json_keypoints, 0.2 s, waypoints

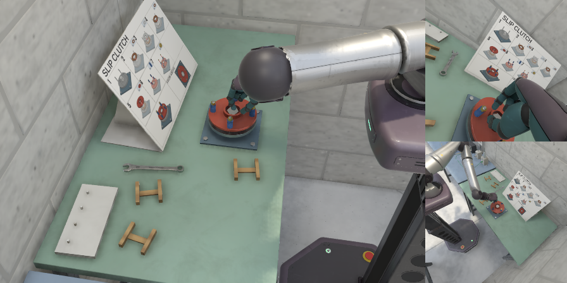R 451 -144 991, 20 -2 -98, 96 -18 20, 4, tips 15 33 123, 16 60 124, 6 43 73, -10 40 65, -21 39 59. Base. Camera 360 815 1875, 12 -68 -73, -99 -17 0
{"arm": {"points": [426.9, -141.2, 1108.1, 439.4, -141.6, 988.1, 462.4, -145.9, 992.9], "thumb": [15.5, 32.7, 123.1], "index": [16.0, 59.7, 124.2], "middle": [6.5, 43.5, 73.0], "ring": [-9.8, 40.3, 65.1], "little": [-21.1, 39.3, 58.8]}, "base": [0.0, 0.0, 0.000]}

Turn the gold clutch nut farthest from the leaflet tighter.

{"arm": {"points": [415.4, -179.8, 1107.0, 410.2, -181.1, 986.1, 440.4, -176.8, 988.6], "thumb": [14.9, 28.3, 124.3], "index": [15.2, 64.8, 125.2], "middle": [6.4, 43.8, 72.9], "ring": [-9.8, 40.4, 66.1], "little": [-21.3, 39.2, 58.5]}, "base": [0.0, 0.3, 0.000]}
